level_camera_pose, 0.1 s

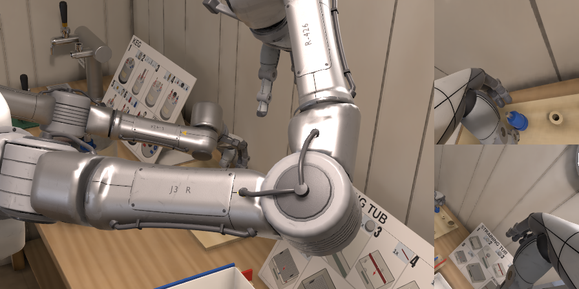R 122 442 985, 0 100 0, 70 0 71, 104, tips 9 -10 133, 25 112 135, 7 113 135, -11 113 131. L 69 912 1514, 0 100 0, -57 0 -82, 48, tips 13 -18 134, 26 -83 136, 7 -83 135, -11 -44 71. Base. Camera 980, 1 48 88, 100 -3 0
R531610496500600500570500571104t500500500i500500500m500500500r500500500 L517728628500600500443500418048t500500500i500500500m500500500r500500500 B500500500

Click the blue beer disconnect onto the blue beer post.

R531611496 L517733628500600500443500418030t502489500i500511500m500511500
